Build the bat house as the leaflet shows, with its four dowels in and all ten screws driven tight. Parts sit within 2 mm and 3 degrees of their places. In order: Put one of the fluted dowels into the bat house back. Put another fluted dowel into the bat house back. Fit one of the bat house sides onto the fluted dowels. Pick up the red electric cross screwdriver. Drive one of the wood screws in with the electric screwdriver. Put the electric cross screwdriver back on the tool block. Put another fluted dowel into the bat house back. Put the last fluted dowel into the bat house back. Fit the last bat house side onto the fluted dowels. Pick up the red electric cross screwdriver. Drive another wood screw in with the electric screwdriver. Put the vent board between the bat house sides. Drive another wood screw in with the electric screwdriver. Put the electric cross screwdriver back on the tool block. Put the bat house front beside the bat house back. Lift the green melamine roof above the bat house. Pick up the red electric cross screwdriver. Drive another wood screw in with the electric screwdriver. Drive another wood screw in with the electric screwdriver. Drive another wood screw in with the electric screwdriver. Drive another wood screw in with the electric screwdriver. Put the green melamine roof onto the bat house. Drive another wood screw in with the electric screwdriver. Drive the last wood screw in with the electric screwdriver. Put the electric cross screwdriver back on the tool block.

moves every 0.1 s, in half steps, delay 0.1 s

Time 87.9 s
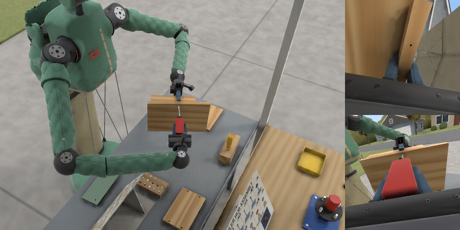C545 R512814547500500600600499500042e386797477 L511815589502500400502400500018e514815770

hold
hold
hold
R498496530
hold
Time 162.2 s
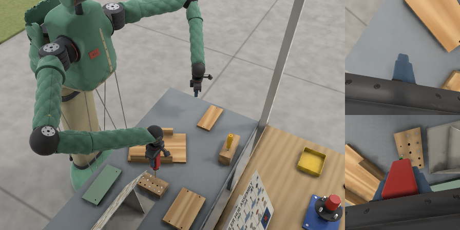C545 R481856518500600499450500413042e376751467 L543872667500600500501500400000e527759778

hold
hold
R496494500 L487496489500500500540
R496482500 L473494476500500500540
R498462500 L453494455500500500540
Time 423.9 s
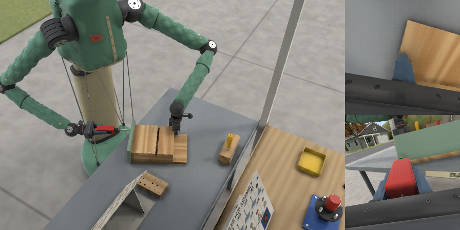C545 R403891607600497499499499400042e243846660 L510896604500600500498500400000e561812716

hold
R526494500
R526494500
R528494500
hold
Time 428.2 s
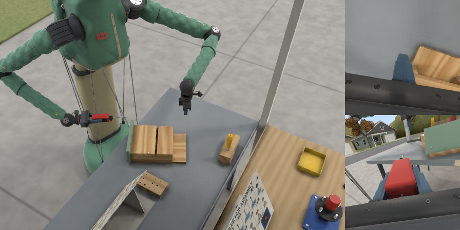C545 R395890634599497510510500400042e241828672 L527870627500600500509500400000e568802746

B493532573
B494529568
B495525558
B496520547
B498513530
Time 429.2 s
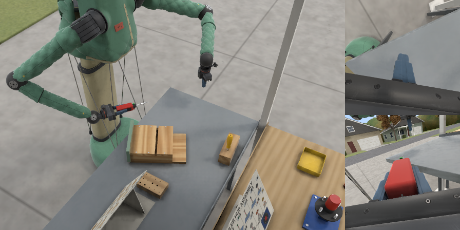C545 R428891656592497538538500408042e269828648 L557870688500600500538500408000e561802813

R502496502500500500500 B500500500
R514490497500502504500
R531482490499506512500
R559468479501510524500
R582458471502512532500
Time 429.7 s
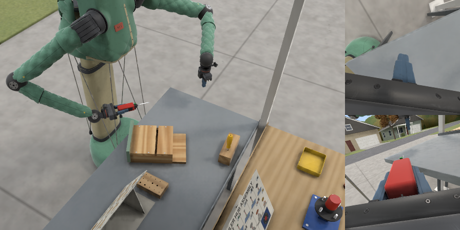C545 R431889656593501537537502407042e270828645 L557870689500600500538500408000e561802814

R582456469502512530500
R568464474500510526500
R559466477501510524500
R555466481501510522500
R551468483501508520500e591476357
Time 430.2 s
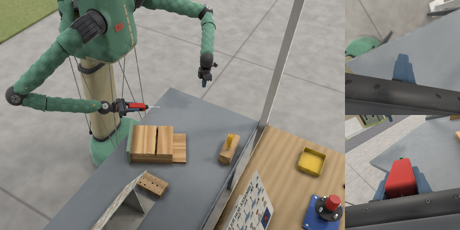C545 R450881649593525527525511404042e283825608 L557870688500600500538500408000e561802814

R543474484501506518500e587478381
R543474486499506518500e588482397
R543474486499506518500
R541474486501506518500
R541474484501508518500
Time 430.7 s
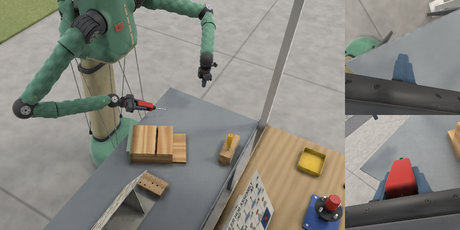C545 R463874644589541521516514402042e305819579 L557870688500600500538500408000e561802814

R545472485501508518500
R547472485501508518500
R547472483501506518500
R549470483501506518500
R561468478501508520500
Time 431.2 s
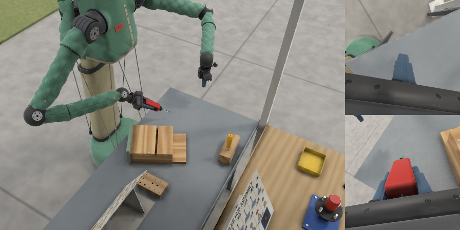C545 R475869640582555515507517402042e323819567 L557870688500600500538500408000e561802814

R572466474501510524500e603536478
R582464469499510524500e613540483
R592462461501510524500e625536483
R601464454501510524500e633530486
R613462449501510524500
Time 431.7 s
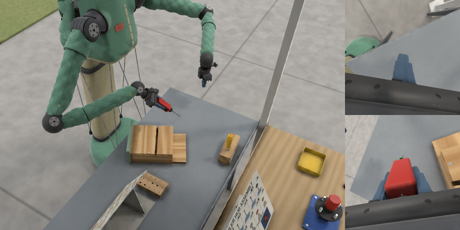C545 R494861632569571509495517402042e348826561 L557870688500600500538500408000e561802814

R615462447501510524500
R617462445501510524500
R620460443499510524500e654506503
R617462445499510524500
R615462447501510524500
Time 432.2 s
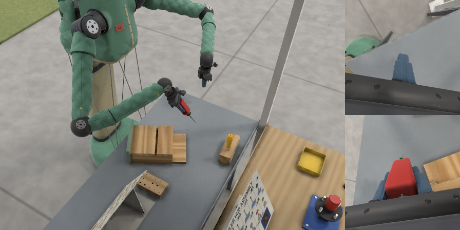C545 R527852616550587504482515403042e393829559 L557870688500600500538500408000e561802814

R620458443501510524500
R618460443501512524500e651472521
R615462445499512522500e647468529
R615462447499510522500e646460533
R615460445499510524500
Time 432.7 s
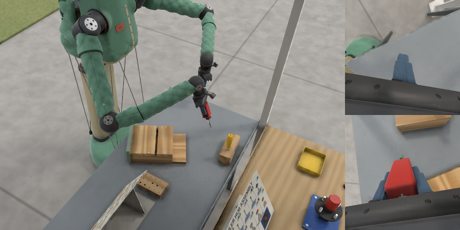C545 R556845603531595501471511405042e422823563 L557870689500600500538500408000e561802814

R611460444501510524500
R611460444501510522500
R607466446499510522500
R591488453499508518500
R566514466497506512500
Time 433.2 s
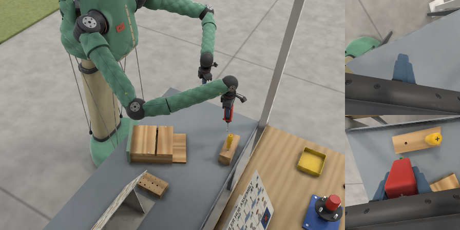C545 R586836590509600500462504408042e457806573 L557870689500600500538500408000e561802815

R533530478498504506500
R509528490
R496518494
R494506498
hold
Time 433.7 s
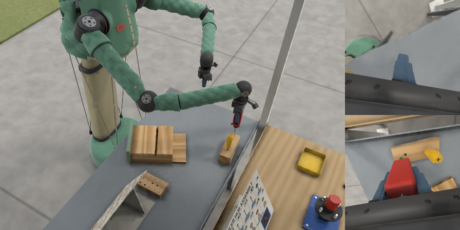C545 R596841585503600499459500409042e467802580 L557870689500600500538500408000e561802814

hold
R492504498
R488510491
R487514489
R488514491 L496496498
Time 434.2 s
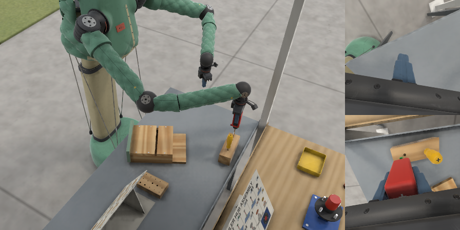C545 R595843584503600499459500409042e466803579 L557870689500600500538500408000e561802815

R492514496
R496512500
hold
hold
hold
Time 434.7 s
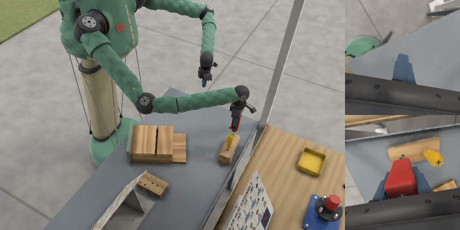C545 R594847583503600499459500409042e465805579 L557870689500600500538500408000e561802814

hold
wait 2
R496494498
R494494498
hold
hold
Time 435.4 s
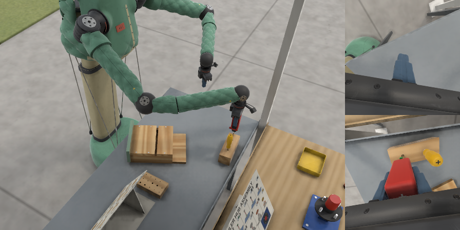C545 R594847583503600499459500409042e465805579 L557870689500600500538500408000e561802814

hold
R496508500
R496524500
R496542500
R496548500500500502500
R496544500
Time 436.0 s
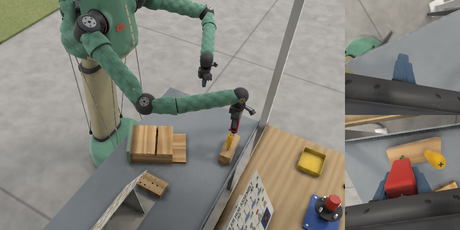C545 R594852583503600499459500409042e464807580 L557870689500600500538500408000e561802814

R496534500
R496520500
R496514500
hold
hold
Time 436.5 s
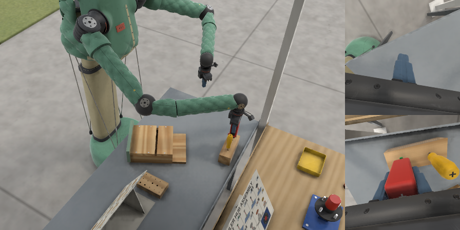C545 R594861583503600499459500409042e464810582 L557870689500600500538500408000e561802814

hold
R496500500500500500523 L498498500500500500540
L496498500500500500540
L496496500500500500540
R496496500 L496496498500500500540
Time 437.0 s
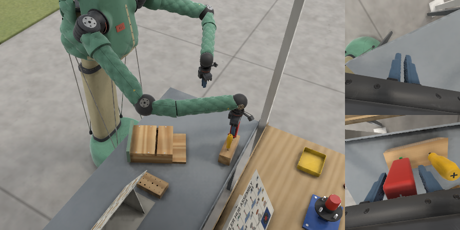C545 R594862583503600499459500409065e464811582 L557870689500600500538500408019e561802814

L498496498500500500540
L498498500500500500532
hold
hold
R496488500 L496490500
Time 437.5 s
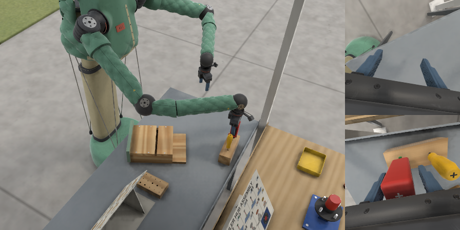C545 R594862583503600499459500409065e464810582 L557870689500600500538500408080e561802814

R496472500 L496478500
R498446500 L498454498
R498420500 L498428498
R496406502 L498408500
R492402504 L496398500
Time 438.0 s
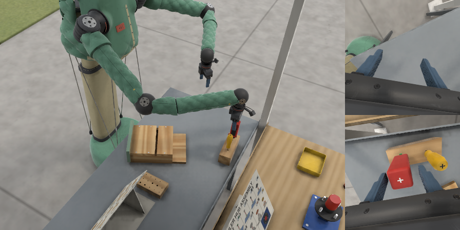C545 R594850583503600498459500409065e464807580 L557860689500600500538500408080e562799815

R473404512 L496400500
R448408527 L496418500
R432420538e472470462 L498438498
R430432540e467452452 L496458498
R440448531e476450459 L496476500
